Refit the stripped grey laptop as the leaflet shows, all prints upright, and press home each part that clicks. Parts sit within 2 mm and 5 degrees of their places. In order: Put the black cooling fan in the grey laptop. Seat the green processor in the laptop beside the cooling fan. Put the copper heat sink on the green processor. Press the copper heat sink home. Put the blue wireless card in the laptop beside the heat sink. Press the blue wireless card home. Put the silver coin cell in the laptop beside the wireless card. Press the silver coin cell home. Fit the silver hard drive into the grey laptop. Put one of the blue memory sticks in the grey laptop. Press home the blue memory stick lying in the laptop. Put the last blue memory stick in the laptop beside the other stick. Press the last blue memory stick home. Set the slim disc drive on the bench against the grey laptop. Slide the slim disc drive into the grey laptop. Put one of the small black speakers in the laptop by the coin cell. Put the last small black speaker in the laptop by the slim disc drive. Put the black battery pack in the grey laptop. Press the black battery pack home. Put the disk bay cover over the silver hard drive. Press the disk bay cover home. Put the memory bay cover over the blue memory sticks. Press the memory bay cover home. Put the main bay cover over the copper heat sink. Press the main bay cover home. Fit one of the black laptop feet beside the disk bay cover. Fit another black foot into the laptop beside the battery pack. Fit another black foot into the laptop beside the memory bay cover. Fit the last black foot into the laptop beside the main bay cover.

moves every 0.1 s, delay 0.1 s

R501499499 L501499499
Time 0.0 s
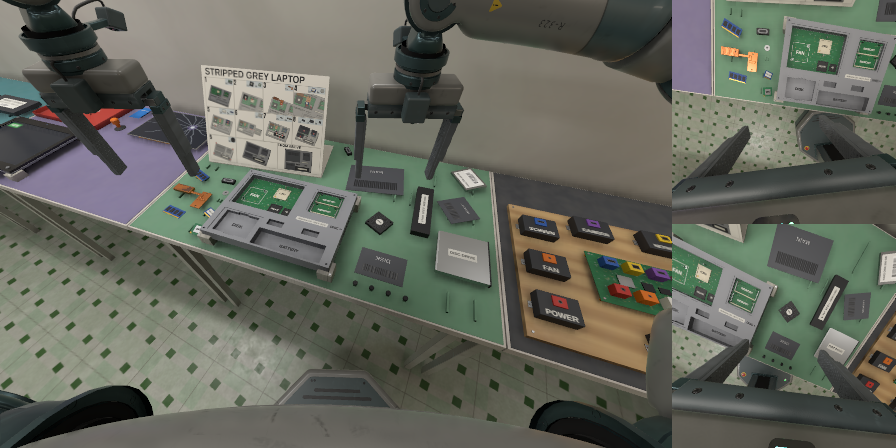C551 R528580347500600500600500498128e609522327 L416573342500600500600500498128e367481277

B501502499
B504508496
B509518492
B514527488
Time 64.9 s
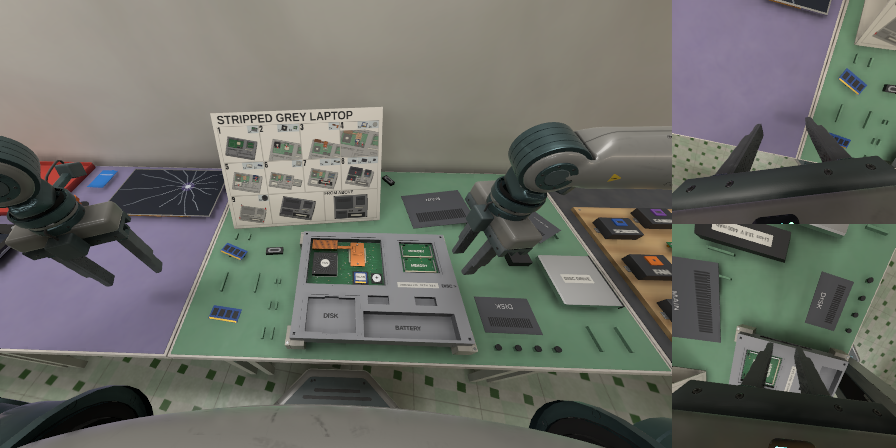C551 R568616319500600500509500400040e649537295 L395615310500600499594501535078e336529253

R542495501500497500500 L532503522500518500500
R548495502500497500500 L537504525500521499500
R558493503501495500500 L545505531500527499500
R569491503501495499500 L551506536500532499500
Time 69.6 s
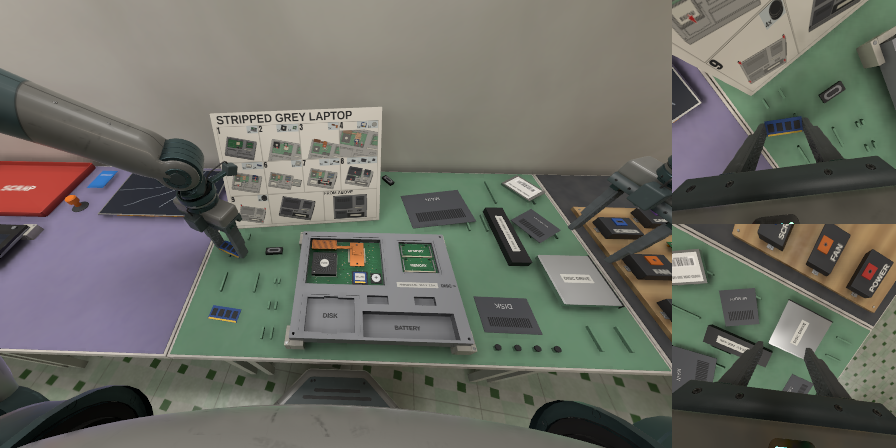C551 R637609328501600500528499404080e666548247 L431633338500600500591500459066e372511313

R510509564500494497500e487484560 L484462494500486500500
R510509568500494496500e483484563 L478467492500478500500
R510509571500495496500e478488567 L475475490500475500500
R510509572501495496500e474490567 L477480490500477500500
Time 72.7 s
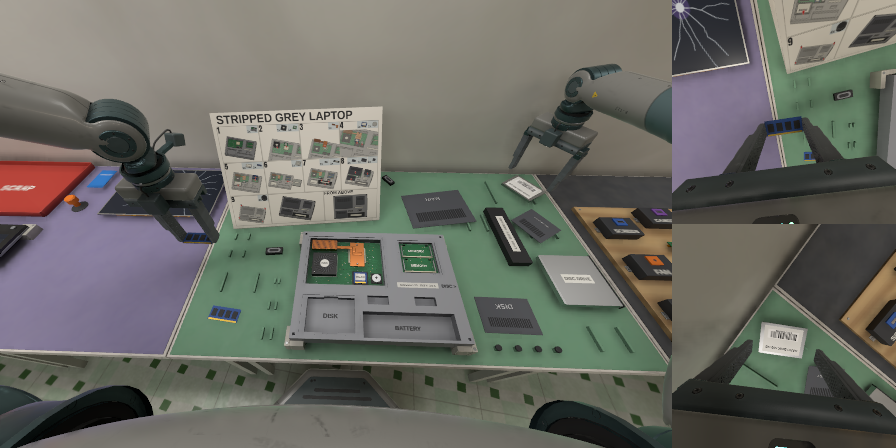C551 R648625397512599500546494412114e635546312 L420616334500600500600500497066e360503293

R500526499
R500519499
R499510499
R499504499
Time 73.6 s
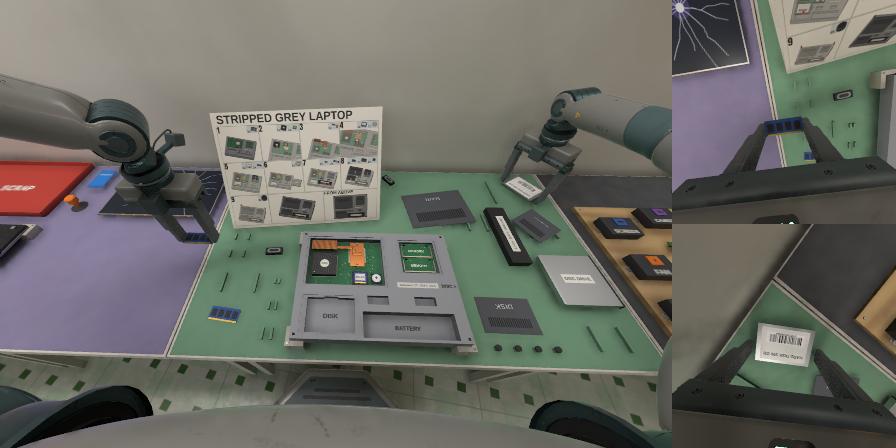C551 R648636397512599500546494411114e634552313 L420616334500600499600500497066e360503293

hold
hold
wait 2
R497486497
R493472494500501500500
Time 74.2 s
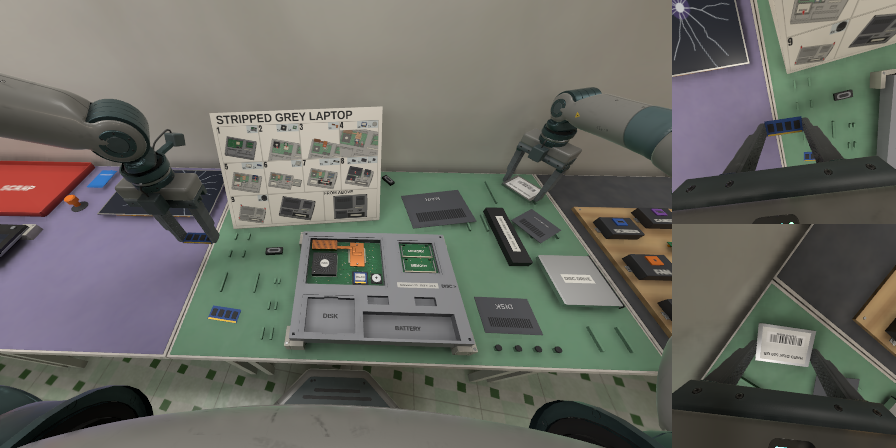C551 R648636397512599500546494411099e634552313 L420616334500600499600500497066e360503293

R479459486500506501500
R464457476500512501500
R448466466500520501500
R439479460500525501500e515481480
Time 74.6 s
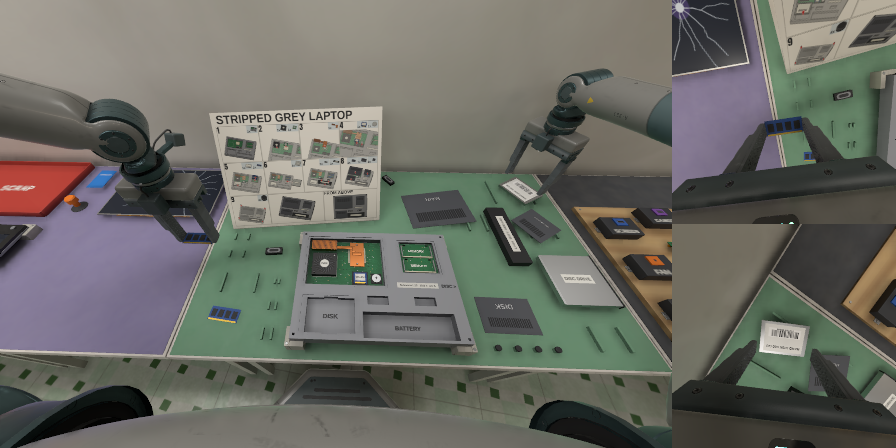C551 R640624392511599499538495408100e638546309 L420616334500600499600500497066e360503293

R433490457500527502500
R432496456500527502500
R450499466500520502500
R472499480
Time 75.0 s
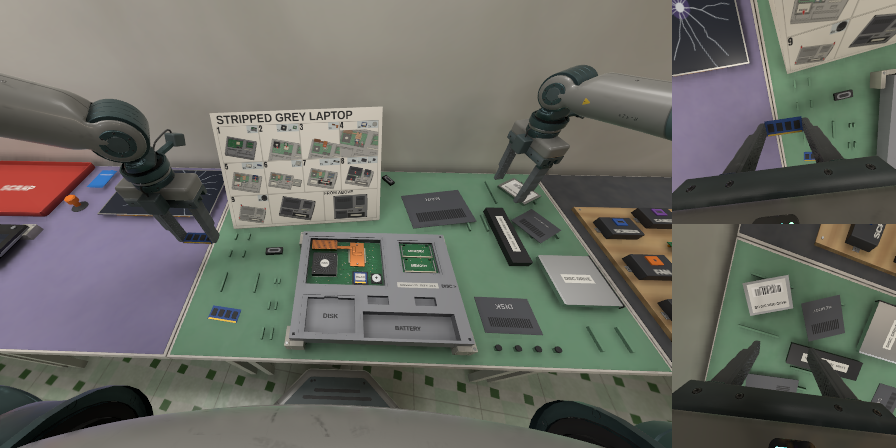C551 R619620378510599497509496400087e643540302 L420616334500600499600500497066e360503293

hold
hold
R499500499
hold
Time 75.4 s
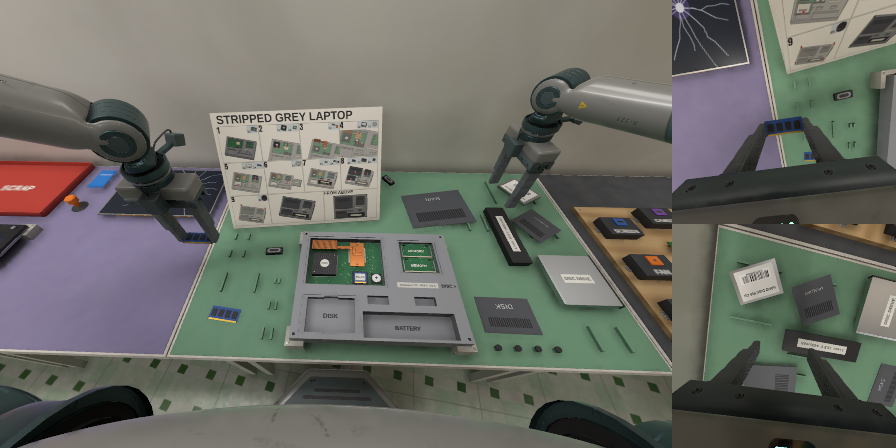C551 R614620375509600497503496400087e644540301 L420616334500600499600500497066e360503293

R502499500500499500527
R510498505500496500500
R520498511500492501500
R534498521500487502500
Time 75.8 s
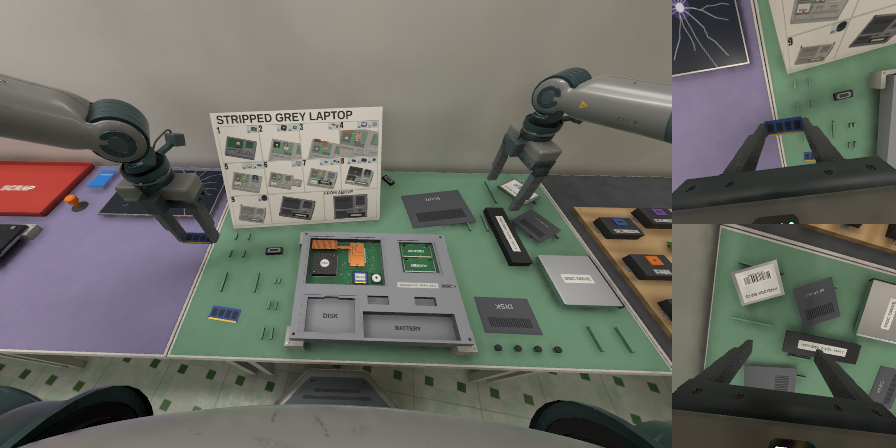C551 R616620376509600497505496400114e644540301 L420616334500600500600500497066e360503293

R545499528500482503500
R551499532499478503500
R551500530499477502500
R544501526499480502500
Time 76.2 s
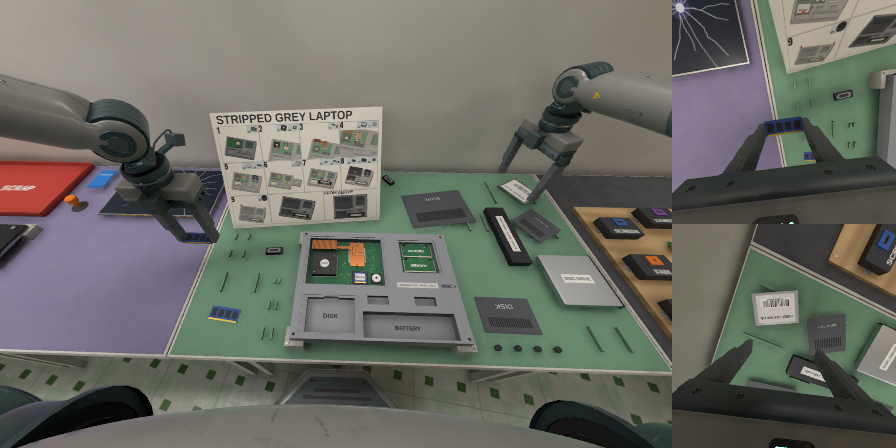C551 R631620386505600497526495404114e643542303 L420616334500600500600500497066e360503293

R536502522500485501500
R526503516
R518504511501496499500
R510505505
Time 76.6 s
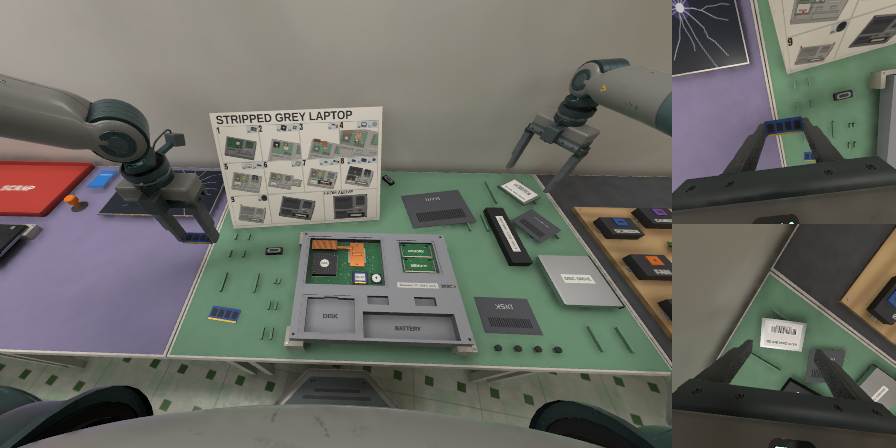C551 R642621393504600497542495409114e637545310 L420616334500600500600500497066e360503293

R504504502
R501502500
hold
hold
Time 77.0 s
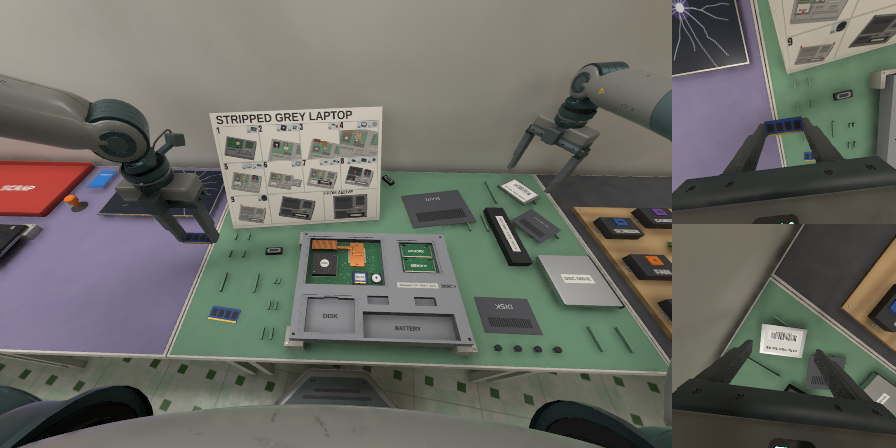C551 R644623394505600497542496409114e636546311 L420616334500600499600500497066e360503293

hold
R501507500503499498500
R502517500505498497500
R502527500506498497500
R501531499504499498500
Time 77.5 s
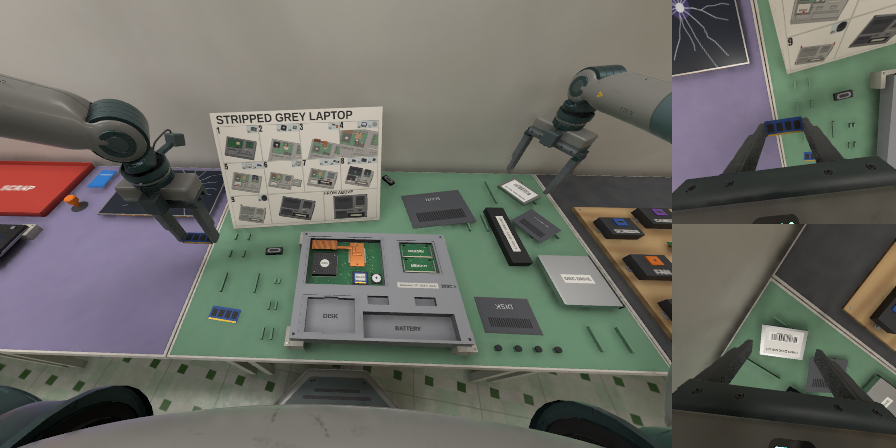C551 R645625395506600500543497410114e637547310 L420616334500600499600500497066e360503293

R500528499
R499521500
R499512500
hold
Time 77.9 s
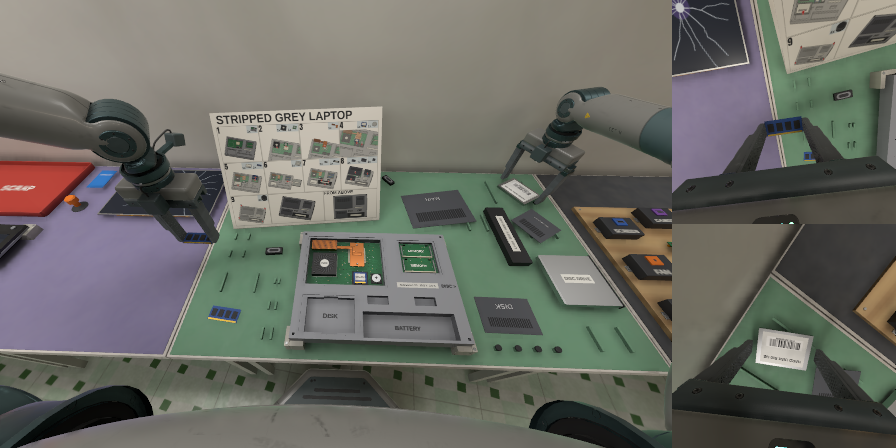C551 R645635395508600503544499410114e638551308 L420616334500600500600500497066e360503293

hold
hold
R500499498500500500473
hold
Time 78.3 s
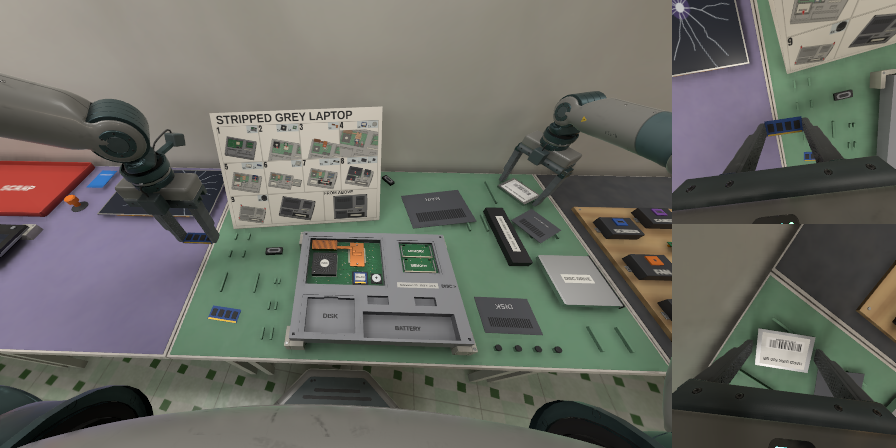C551 R645636395508600503544499410114e638552309 L420616334500600499600500497066e360503293

hold
hold
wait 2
R497486498e500492500
R493473495500501500500e502484497
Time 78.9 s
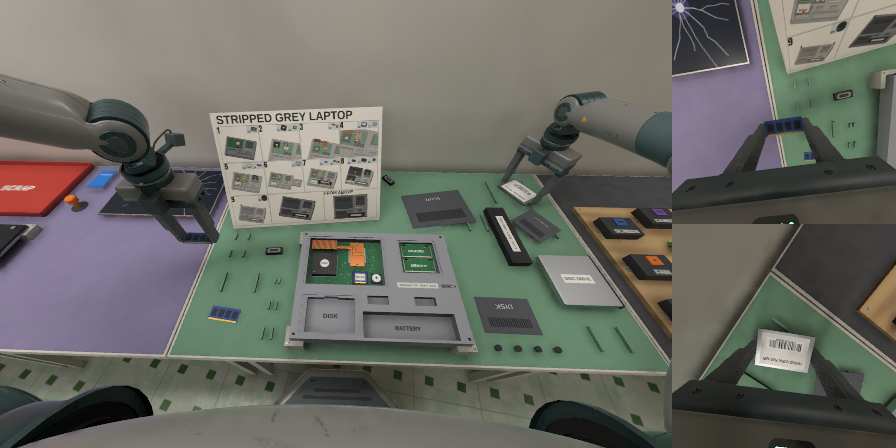C551 R645636395508600503544499410099e638552309 L420616334500600499600500497066e360503293

R480460487501505500500
R466457477500511500500
R451465466500519501500
R442477460500525502500
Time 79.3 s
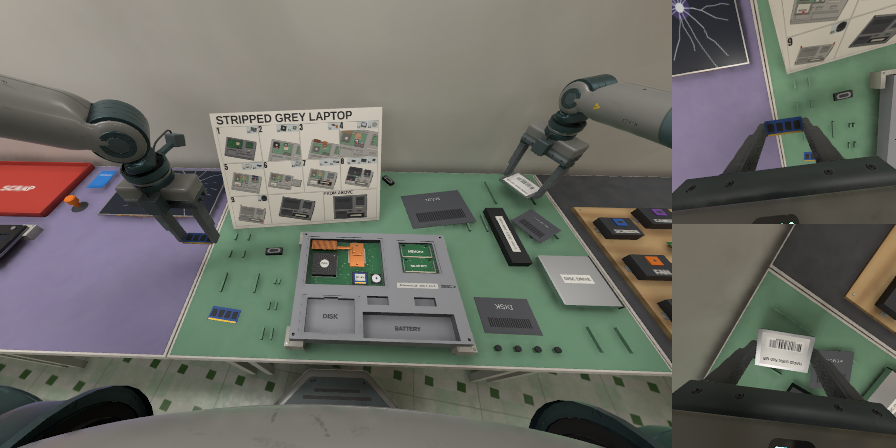C551 R638625390509600504537500407099e642546305 L420616334500600499600500497066e360503293

R436489456500527502500
R434495454499527502500
R433498454499527502500e503495495
R433498453499527502500e500494499
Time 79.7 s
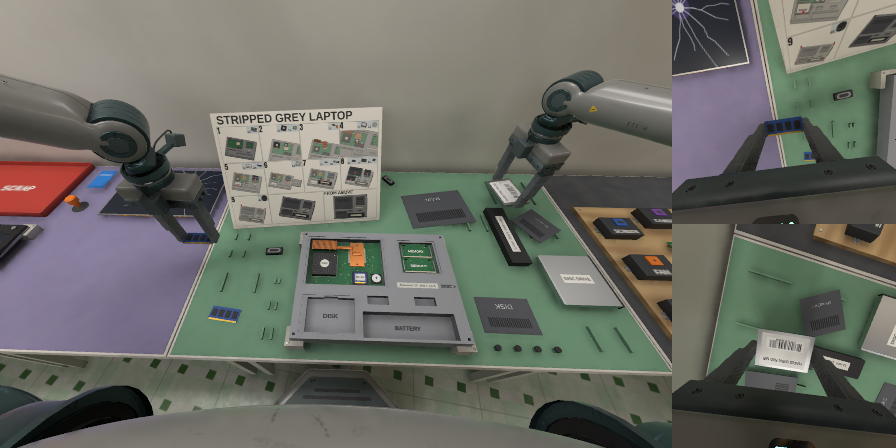C551 R620621378508600502511501401099e646542298 L420616334500600499600500497066e360503293

R433499454500526502500e498495502
R433498454500526502500e495495506
R433499454500526502500
R433499454500526502500
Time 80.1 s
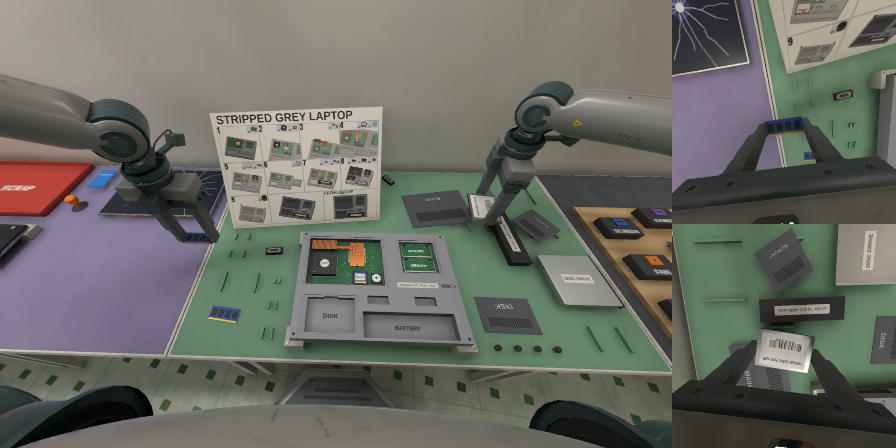C551 R595620361507600500477501403099e647539298 L420616334500600499600500497066e360503293

R433499454500526501500
R432499454501526501500
R432499454501526501500e475493529
R432499454501526502500
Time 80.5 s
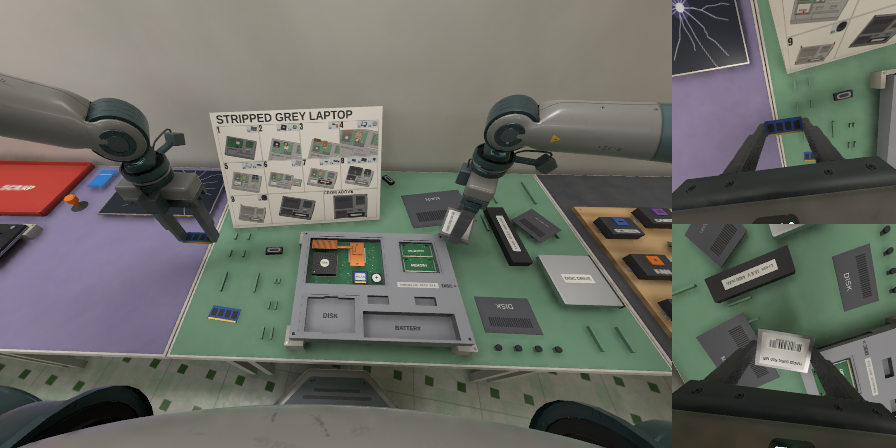C551 R573620346506600499449502414099e642538303 L420615334500600499600500497066e360503293

R433499454500526502500
R433499454500527501500
R432499454500527501500
R432499454501526501500e440496545
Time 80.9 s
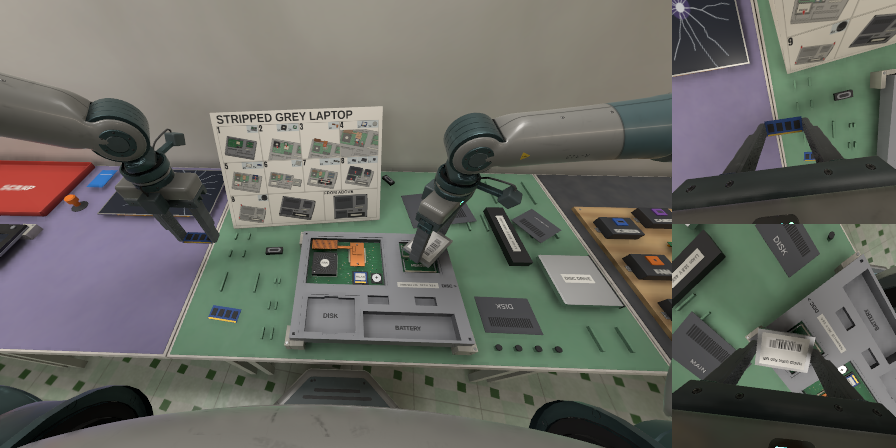C551 R551620331505600499425503434099e631536315 L420615334500600499600500497066e360503293

R432499454501526501500e434494544
R433499454501526501500e427494542
R433499454500526501500e420497539
R434499454500526501500
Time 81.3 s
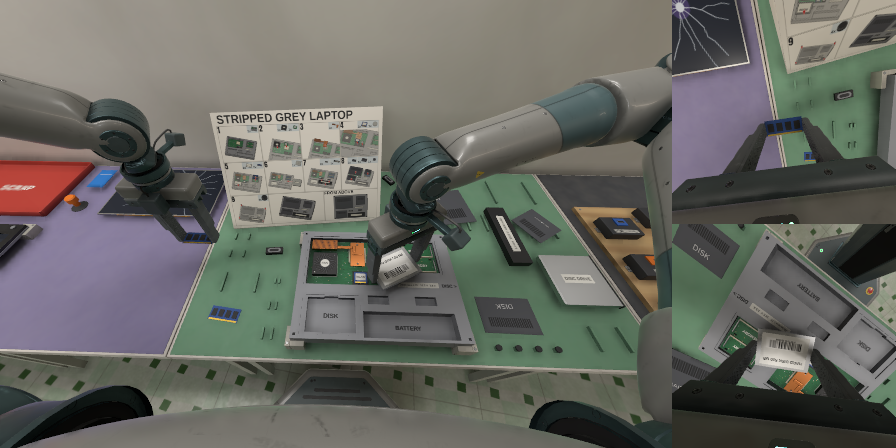C551 R528620315504600499409504460099e610534329 L420616334500600499600500497066e361503293

R436499455500525501500
R440499457501524500500
R447499463501521500500
R457501469501518500500e435501508
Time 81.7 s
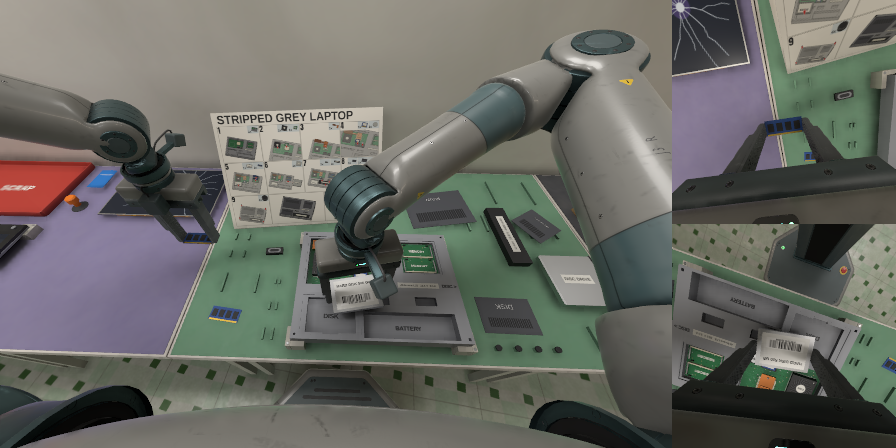C551 R507620301504600499401504488099e581534340 L420616334500600499600500497066e361503293

R471505479500512501500e457505503
R483509487500507501500e475507502
R493508494
R498505497
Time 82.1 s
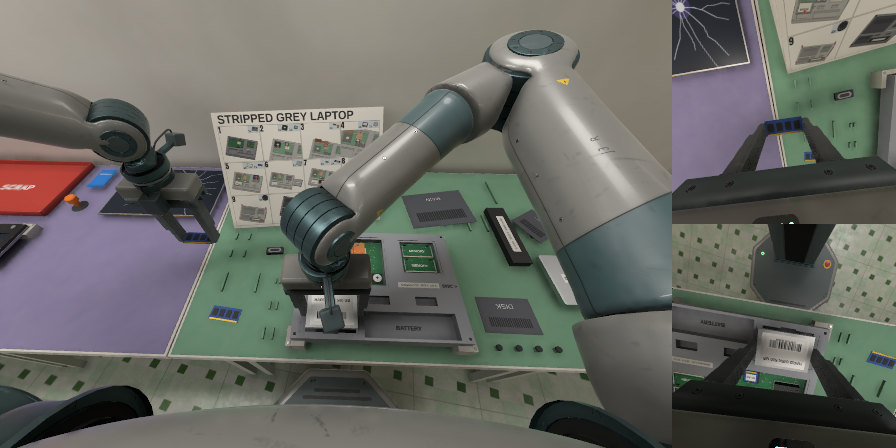C551 R497622294504600499400504501099e562535342 L420616334500600500600500497066e361503293

hold
hold
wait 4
R502499500
R502500500500501500500
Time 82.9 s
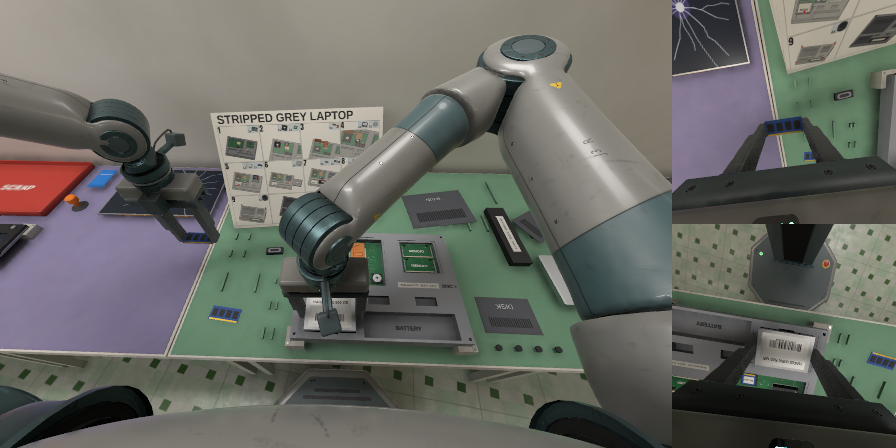C551 R497623294504600499400504502099e561536342 L420616334500600499600500497066e361503293

hold
hold
R501499499
hold
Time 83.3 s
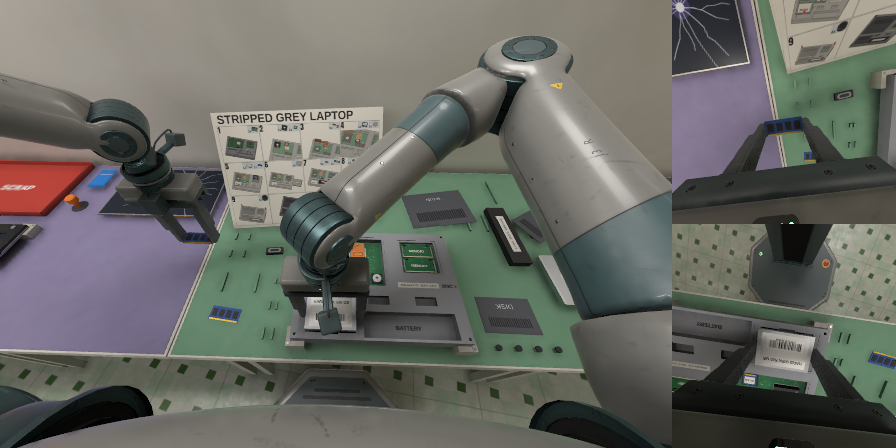C551 R497623294504600499400504503099e561536342 L420616334500600499600500497066e361503293

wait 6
R501501499501499500500
R501503498
R501505498
R500505499
R500504499
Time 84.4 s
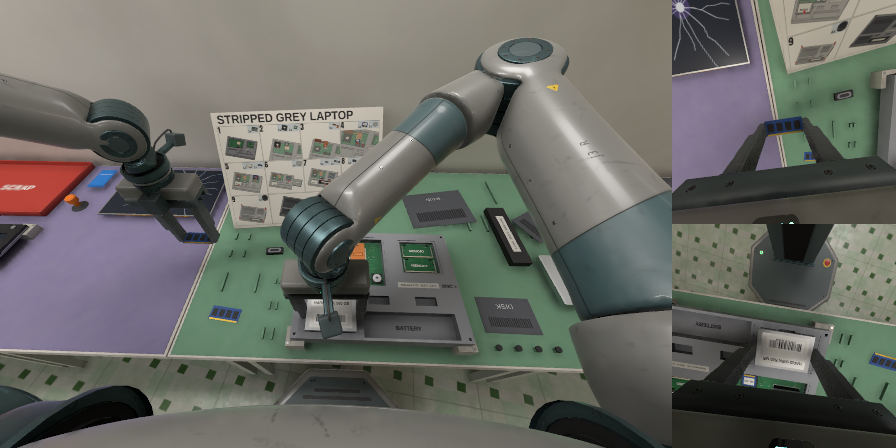C551 R497625294504600499400504502099e561537342 L420616334500600499600500497066e361503293

hold
hold
R501499499
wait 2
R501499499500500500510
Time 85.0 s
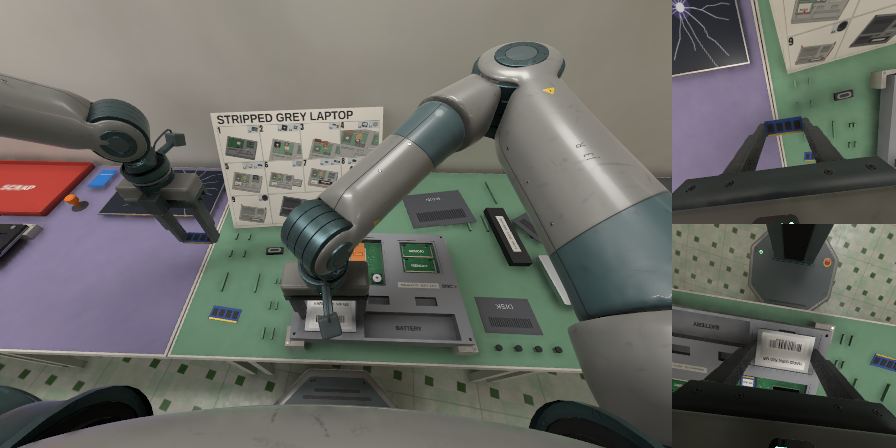C551 R497626294504600499400504502099e561538343 L420616334500600499600500497066e361503293

R501499499500500500504
hold
hold
R500499499
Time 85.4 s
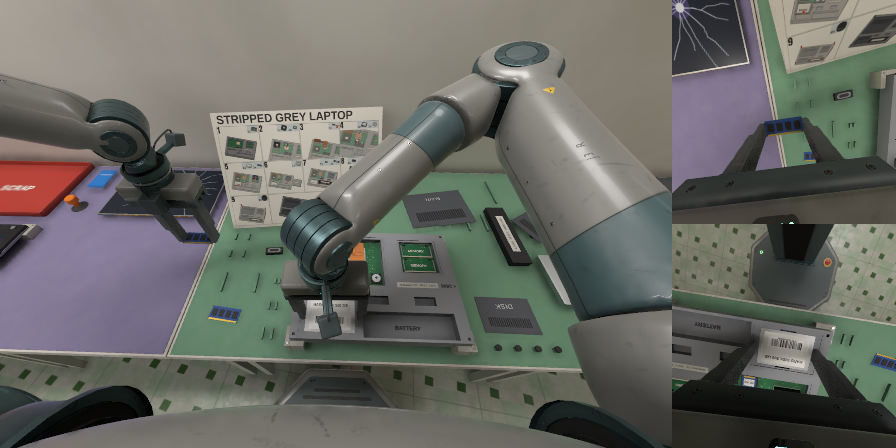C551 R497625294504600499400504502103e560538343 L420616334500600499600500497066e361503293

R500497499
R500496499
hold
R500497499
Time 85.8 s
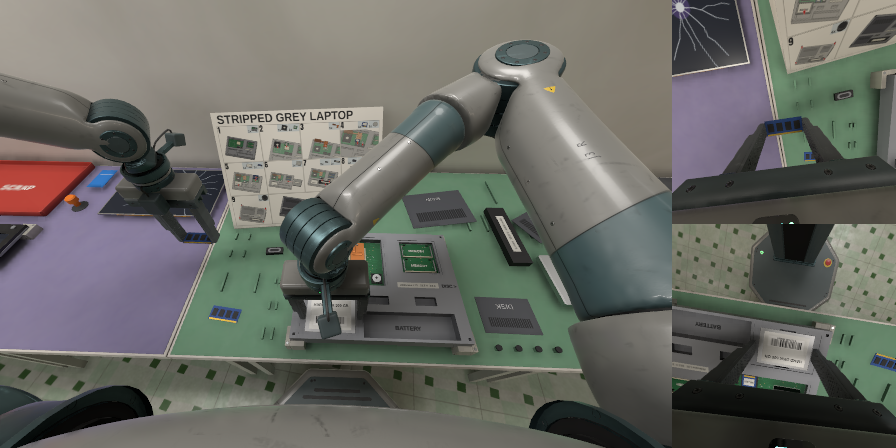C551 R497625294504600499400504502103e560537343 L420616334500600499600500497066e361503293

hold
hold
hold
R501500499501501503460
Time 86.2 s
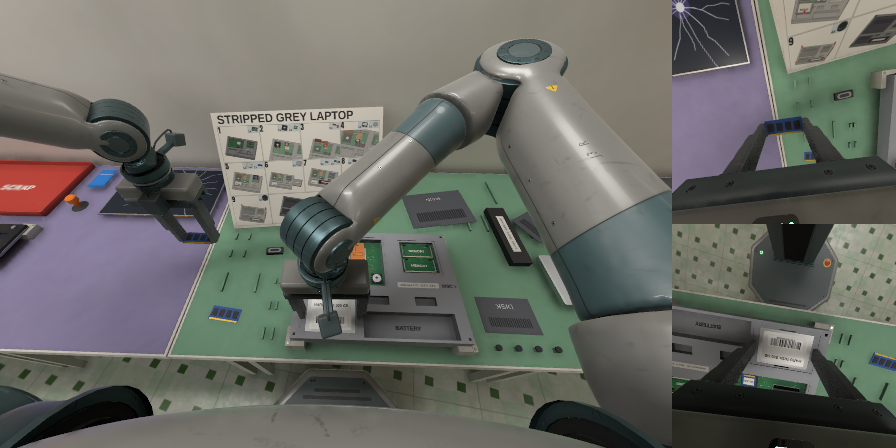C551 R497624294504600499400504502103e561537342 L420616334500600499600500497066e361503293

R501501499501501504460
R501501499501501504460
R501501499501501502463
hold
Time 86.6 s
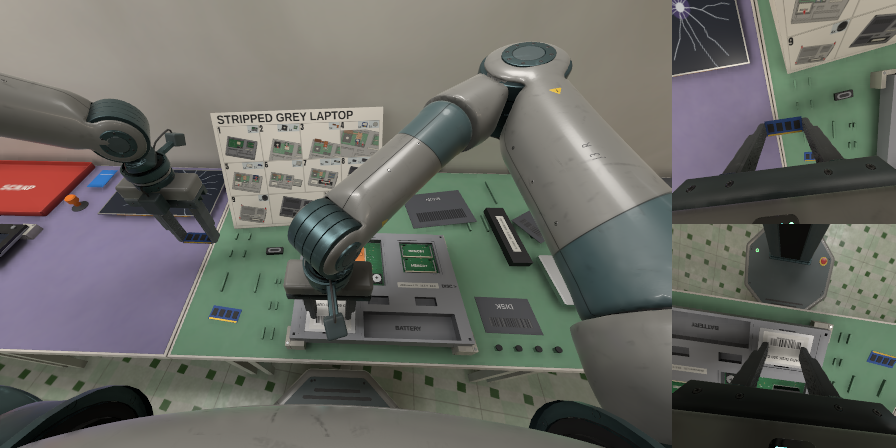C551 R497625294500600500400500503042e563538343 L420616334500600499600500497066e361503293

R501501499500500500500
R501505500
R501509500
R501512500
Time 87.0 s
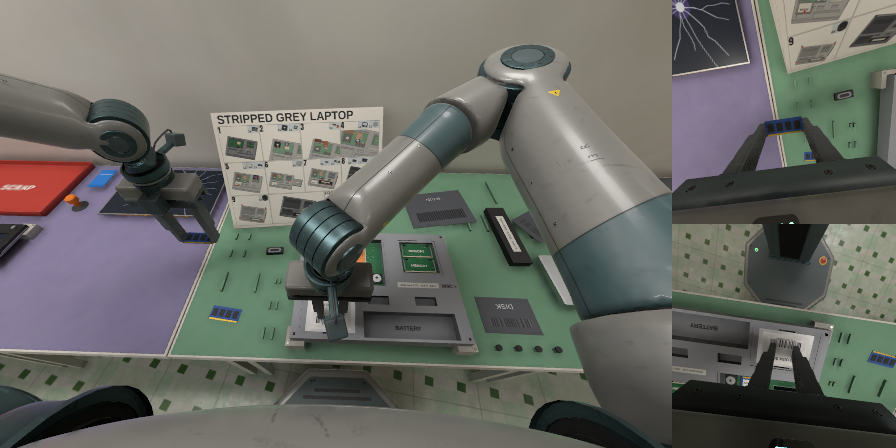C551 R497626294500600500400500503030e563539343 L420616334500600499600500497066e361503293

R501512499
R501514499
R501517499
R501518499
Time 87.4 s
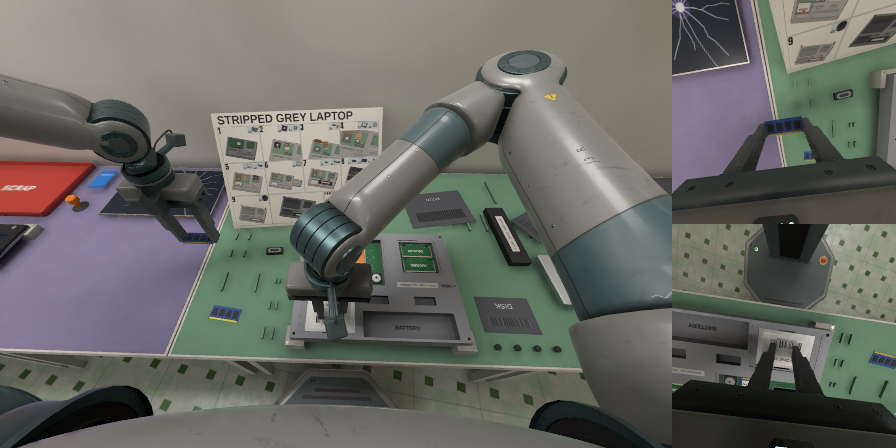C551 R497627295500600500400500503030e563540343 L420616334500600500600500497066e361503294

R501517499
R501512499
R501506499
R501500499e501498500
R501494499e502492500
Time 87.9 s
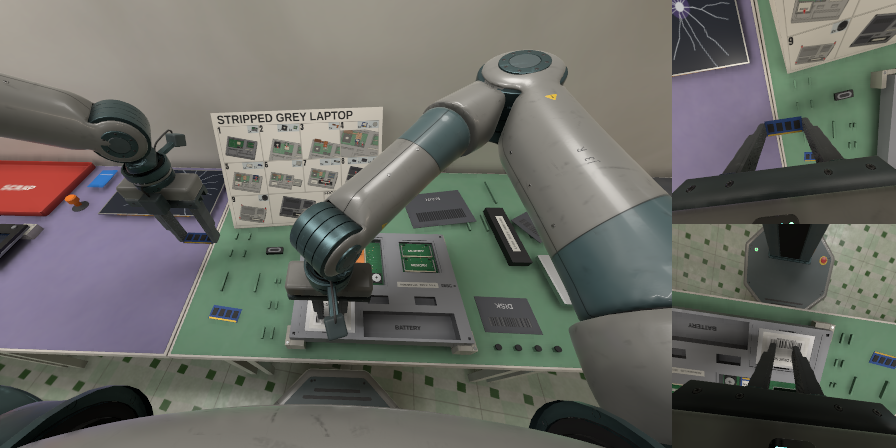C551 R497627294500600500400500503030e563540343 L420616334500600499600500497066e361503294

R501485499
R501478499
R501482498
R501490499
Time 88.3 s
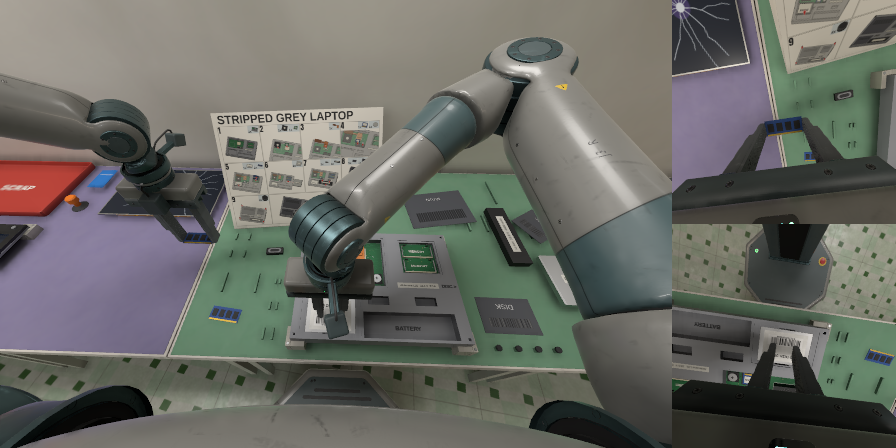C551 R497622294500600500400500503030e563537342 L420616334500600499600500497066e361503293

hold
hold
hold
hold
B500498500
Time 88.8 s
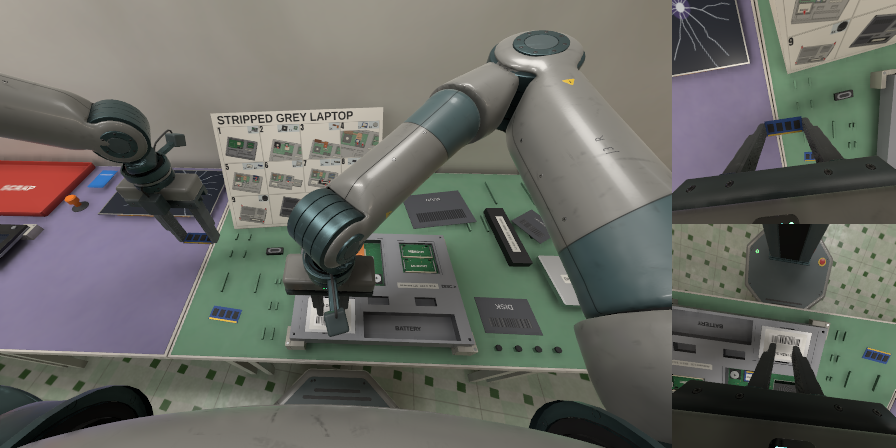C551 R497621294500600500400500503030e564535342 L420616334500600499600500497066e361503293

B499493500
B497484500
B495475500
B493467500
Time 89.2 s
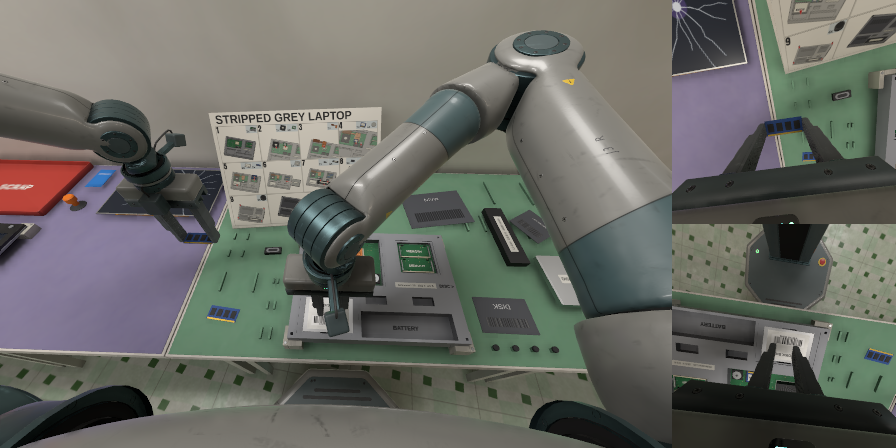C551 R498621294500600500400500503030e565535342 L421616334501600499600499497066e362503293

B491460500
B490453500
B489446501
B488441501
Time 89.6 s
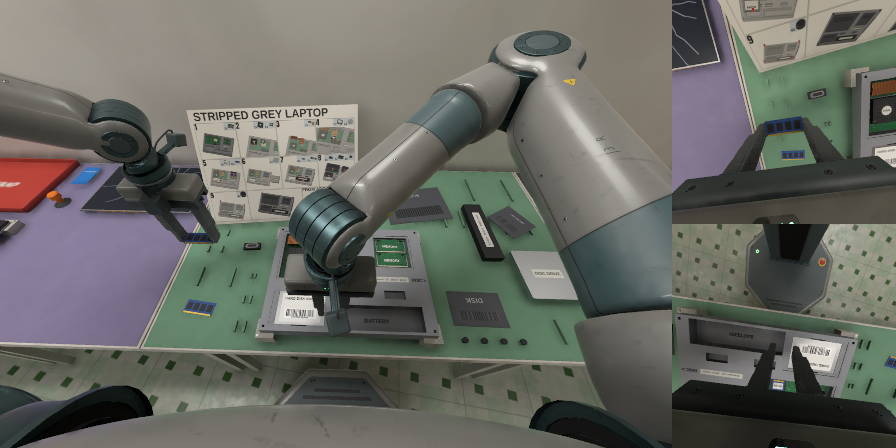C551 R498621294500600500400500503030e565535342 L421616334500600499600500497066e362503293

B487436500
B486433500
B486430500
B485428500
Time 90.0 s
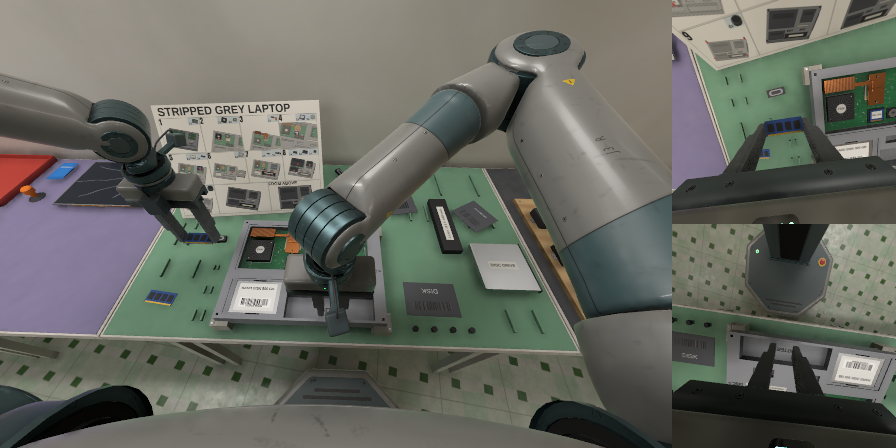C551 R497621294500600500400500503030e564535342 L420616334500600499600500497066e361503293

B485427500
B485427501
B486429501
B486431500
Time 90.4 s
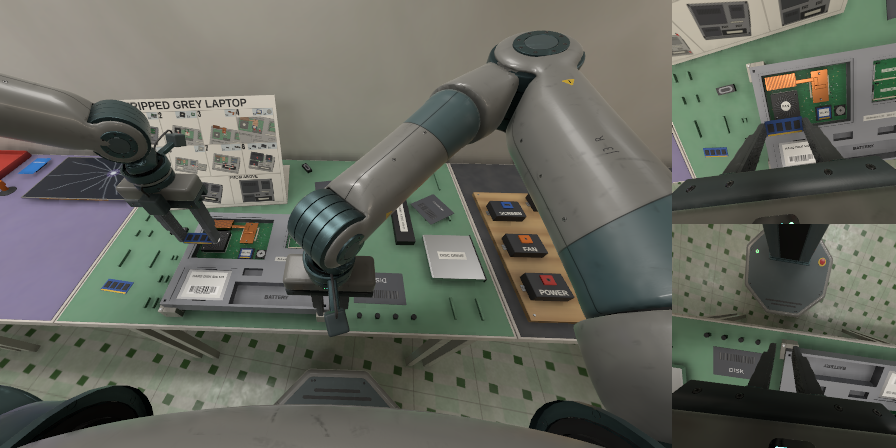C551 R497621294500600500400500503030e564535342 L420616334500600500600500497066e361503293

B486434500
B487438500
B488444500
B490450500
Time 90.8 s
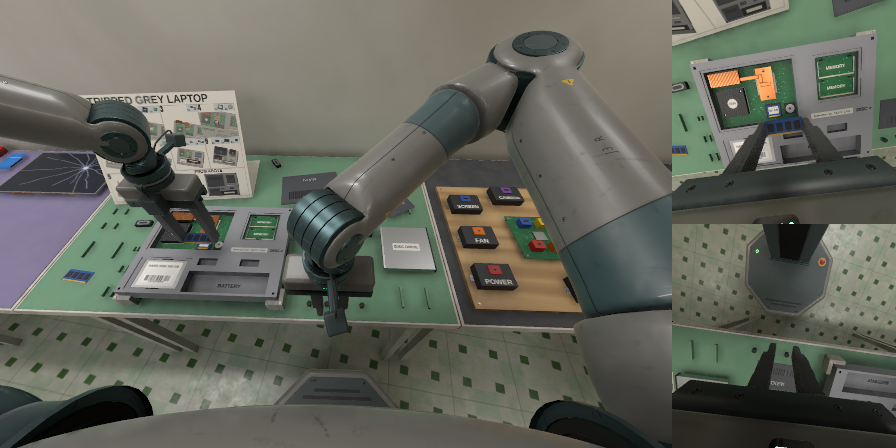C551 R497621294500600500400500503030e563535342 L420616334500600499600500497066e360503293

B491456500
B493463500
B494472500
B496480500
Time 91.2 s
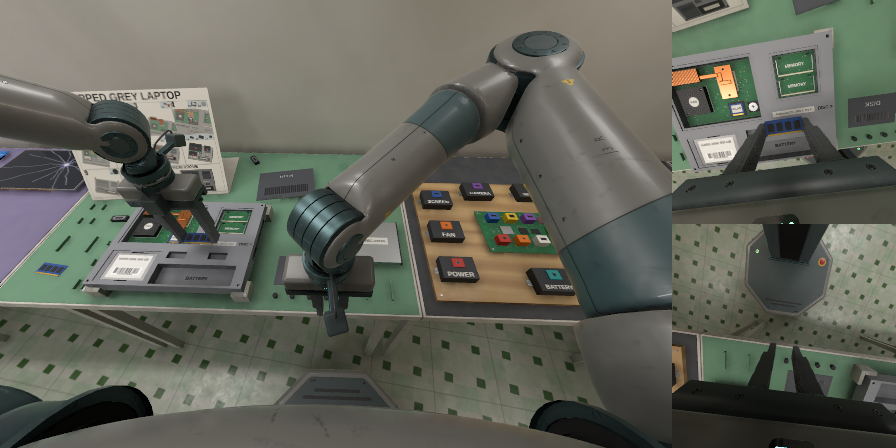C551 R497621294500600500400500503030e563535342 L420616334500600499600500497066e360503293

B498488500
hold
hold
hold
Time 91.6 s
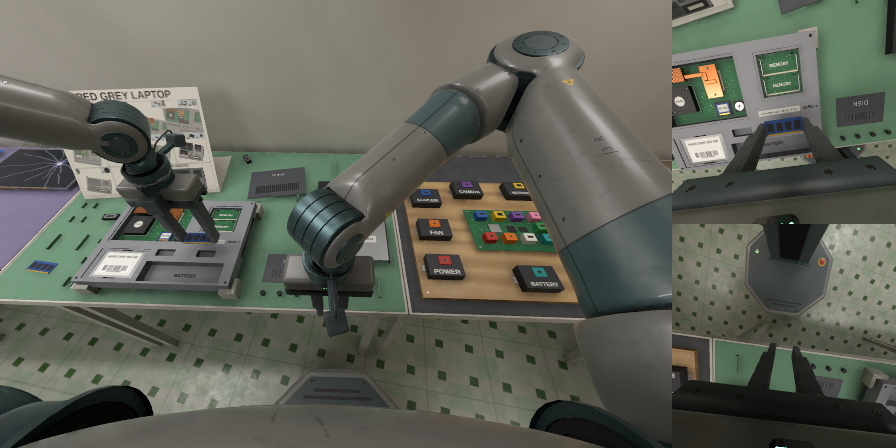C551 R497621294500600500400500503030e563535342 L420616334500600500600500497066e360503294

hold
hold
hold
hold
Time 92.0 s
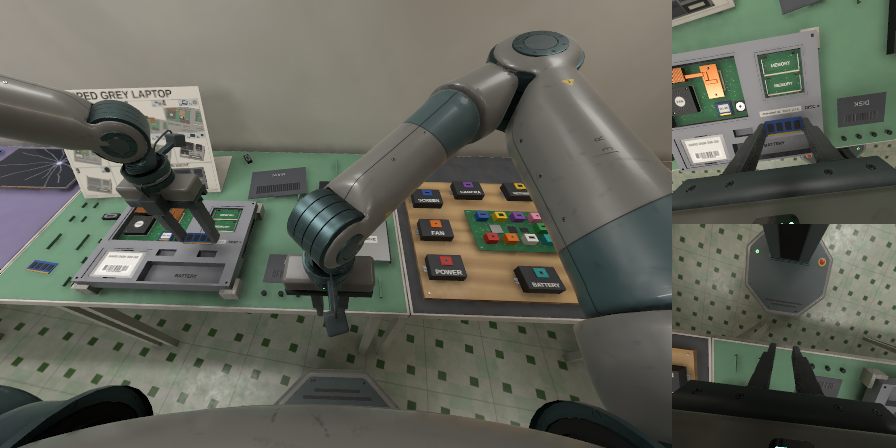C551 R497621294500600500400500503030e564535342 L420616334500600499600500497066e361503293

hold
R509496507 L502502508
R519491516 L504505517
R534485530 L507509530
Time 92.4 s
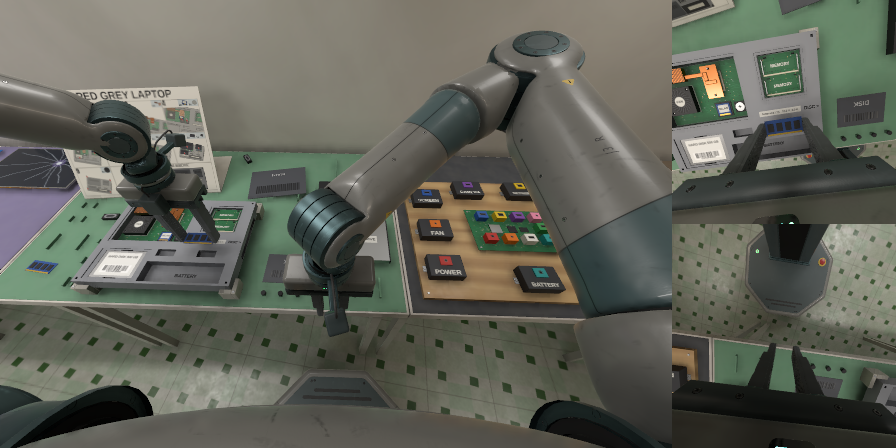C551 R498621294500600500400500503030e565535342 L420616334500600500600500497066e361503294

R545482540 L508511538
R551479546 L508513539
R551478547 L506513534
R545480542e567490474 L504513521
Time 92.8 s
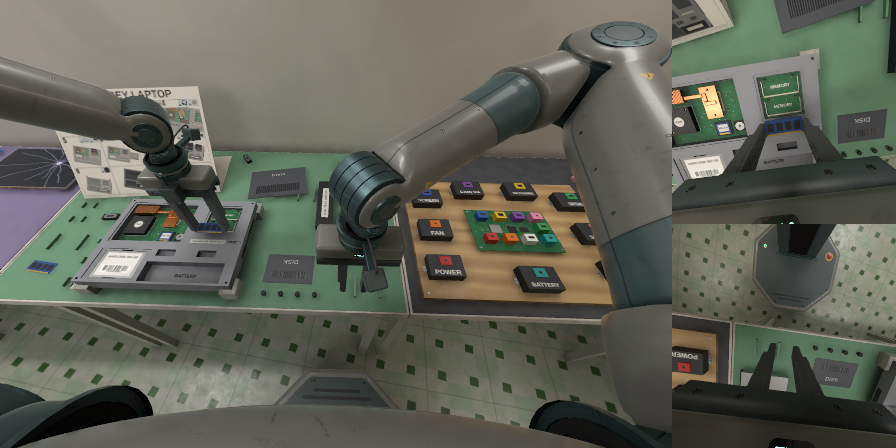C551 R510616307500600500400500503030e587531338 L422620346500600499600500497066e367504302

R538483535e553491476 L502512511
R529487526 L501508504
R521491518
R512495510
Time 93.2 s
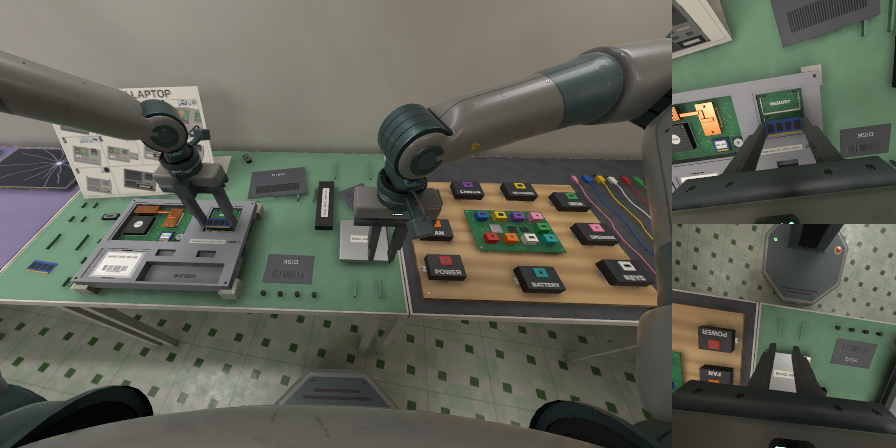C551 R524610320499600500400499503030e607528330 L423624352500600499600500497066e370507307

hold
hold
hold
hold
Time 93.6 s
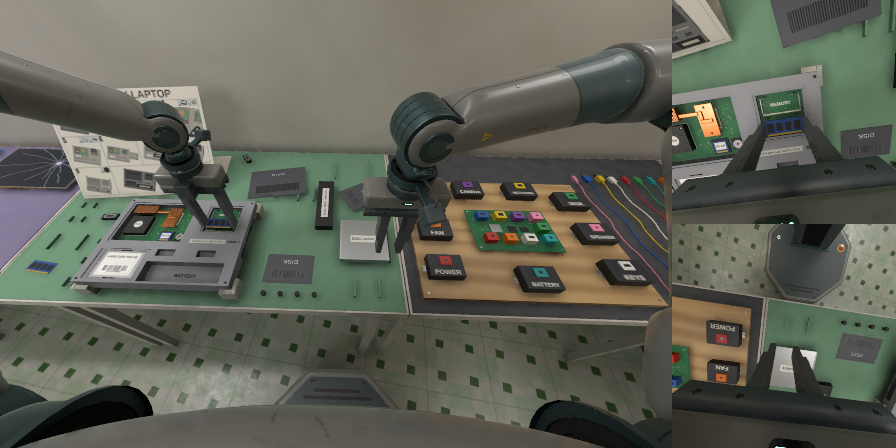C551 R527608322500600500400500503030e610528328 L423625352500600499600500497066e370507308

R501499499
L501498499
L502498499
hold
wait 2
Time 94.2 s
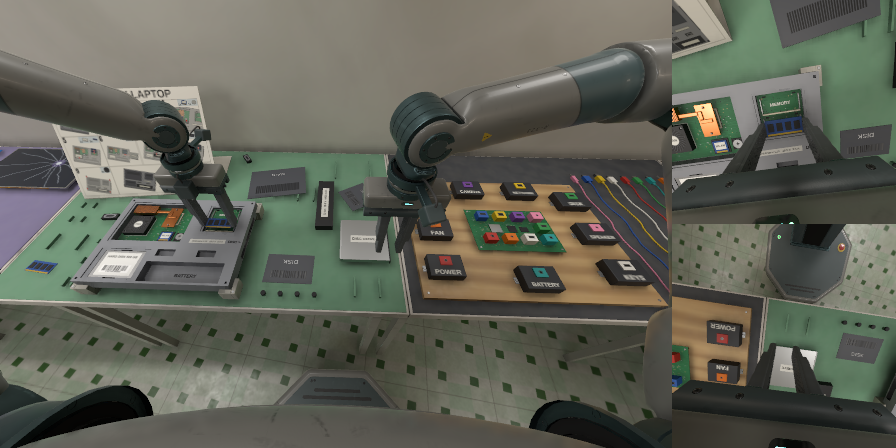C551 R527608322500600500400500503030e610528328 L423624352500600499600500497066e370507308

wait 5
L500501499
L499503499
L499504499
L499504499
